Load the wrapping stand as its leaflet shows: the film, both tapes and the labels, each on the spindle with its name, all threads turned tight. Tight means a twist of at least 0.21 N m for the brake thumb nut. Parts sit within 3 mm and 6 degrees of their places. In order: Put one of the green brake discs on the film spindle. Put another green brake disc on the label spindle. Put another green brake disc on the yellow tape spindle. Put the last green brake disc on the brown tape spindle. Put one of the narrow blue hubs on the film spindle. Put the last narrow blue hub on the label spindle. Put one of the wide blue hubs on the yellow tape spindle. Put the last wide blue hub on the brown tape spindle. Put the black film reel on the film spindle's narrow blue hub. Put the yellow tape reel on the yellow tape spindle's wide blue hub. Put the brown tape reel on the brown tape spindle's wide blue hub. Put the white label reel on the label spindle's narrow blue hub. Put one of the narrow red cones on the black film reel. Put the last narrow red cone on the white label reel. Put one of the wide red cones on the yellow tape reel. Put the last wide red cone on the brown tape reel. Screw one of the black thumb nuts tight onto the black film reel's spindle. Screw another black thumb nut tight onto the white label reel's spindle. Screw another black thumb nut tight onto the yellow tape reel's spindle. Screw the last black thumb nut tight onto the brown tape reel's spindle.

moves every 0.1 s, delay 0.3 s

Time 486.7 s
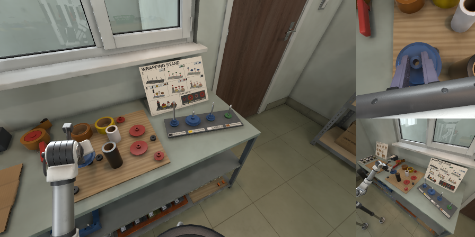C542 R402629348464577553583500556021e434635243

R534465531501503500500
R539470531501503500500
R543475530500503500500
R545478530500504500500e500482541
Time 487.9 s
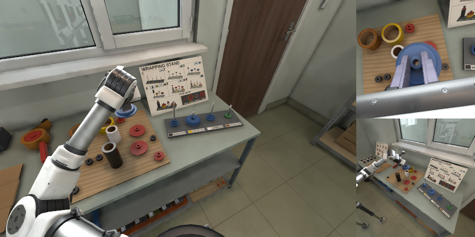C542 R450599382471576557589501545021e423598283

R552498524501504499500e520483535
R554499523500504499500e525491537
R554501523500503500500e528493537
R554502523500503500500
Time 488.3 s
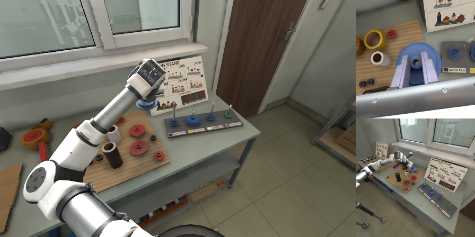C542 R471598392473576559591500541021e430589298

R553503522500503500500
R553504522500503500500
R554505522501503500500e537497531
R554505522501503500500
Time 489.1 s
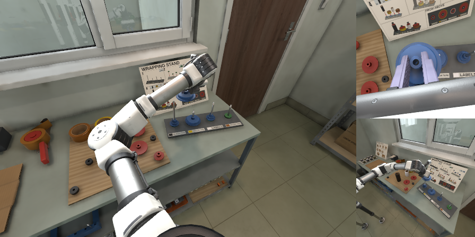C542 R513601410477576560594501534021e457584324

R553512520501503500500e544500517
R553512520500503500500e547500515
R553514520500503500500
R552516520500503500500
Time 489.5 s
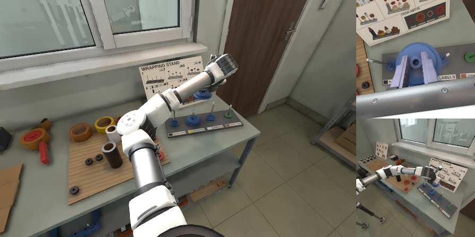C542 R535605419480576561595500530021e475583333

R552518519501503500500
R551520519501504499500
R549524518501504499500
R544527517500503500500
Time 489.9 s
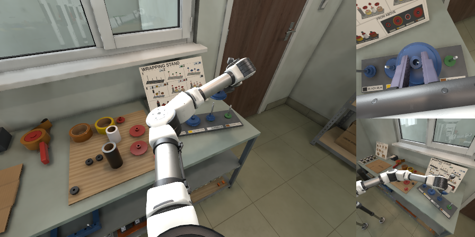C542 R556611427482577562596501526021e495583337

R534526513500502500500
R522523509500502500500
R509514505
R503506502
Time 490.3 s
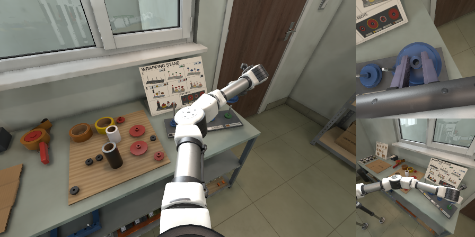C542 R573621433485577562597501523021e515584337

hold
R500500500
hold
R499504501
R500512502
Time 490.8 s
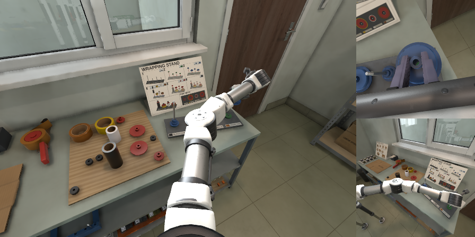C542 R576625435486577563598501521021e518585336

R500520502e501513498
R500522501
R499520500
R499516500501500499500
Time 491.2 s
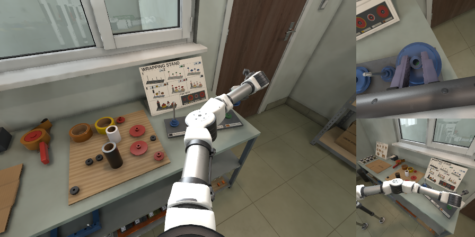C542 R576629435486577563598501521021e519587336

R500518500
R500521500500500500500
R500528500
R499536500
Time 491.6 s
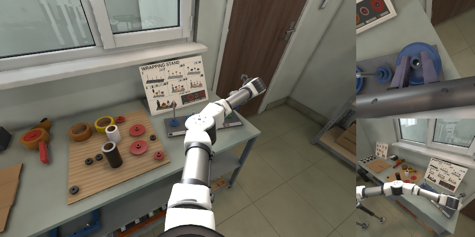C542 R576636435487576563598499521021e518591336

R499535501
R499529501
R499518501500500500518
R499508501
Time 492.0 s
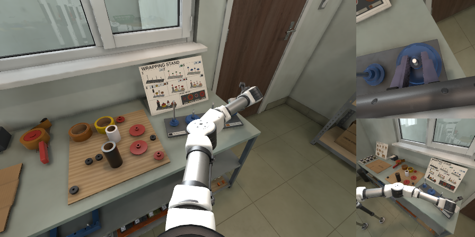C542 R576648435486576563598500521021e520596335

hold
hold
hold
hold
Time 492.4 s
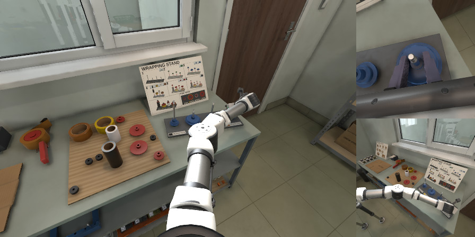C542 R576653435486576563598500521039e521598334

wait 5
R501501500
hold
hold
hold
R502493490
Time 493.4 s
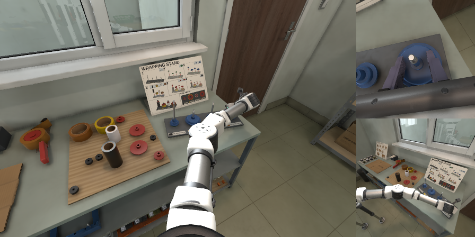C542 R576653435486576563598500521039e521598334

R504485479500500500539
R502481474e475501503
R495484475499500500500
R483490475497500499500
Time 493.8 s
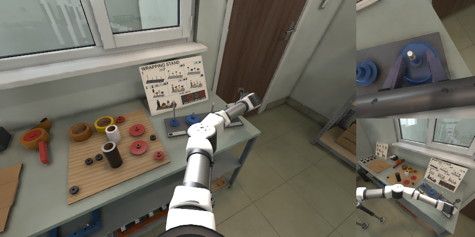C542 R577650431486576563598500521039e517598335

R471492473495499499500
R461493469494499499500
R456492465494500499500
R452492464494500499500e443510489
